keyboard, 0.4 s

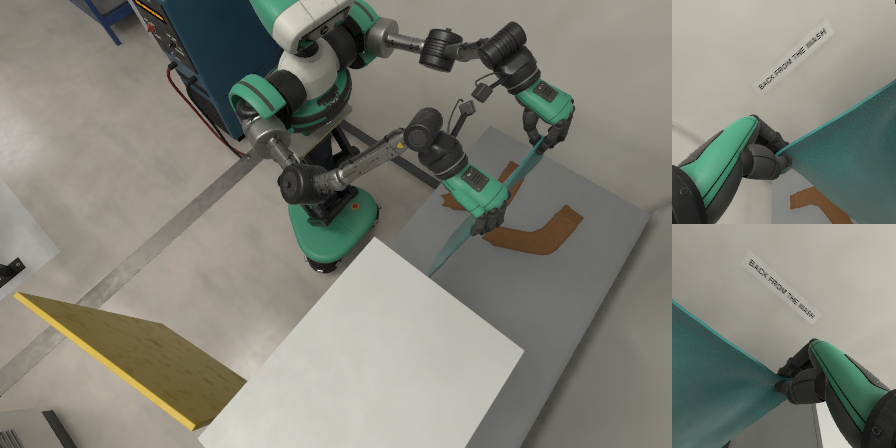R 255 579 258, 26 94 -23, 70 -34 -62, 0, tips 15 41 125, 21 50 126, 4 48 126, -12 48 122, -27 49 110. L 400 580 423, 26 94 -22, -71 34 62, 0, tips 14 -44 124, 22 -52 126, 3 -50 127, -12 -47 122, -28 -49 110. Base. Camera 1993, -5 91 40, 100 5 0

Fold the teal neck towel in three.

R> d1 f35 s1 L> d1 f35 s2
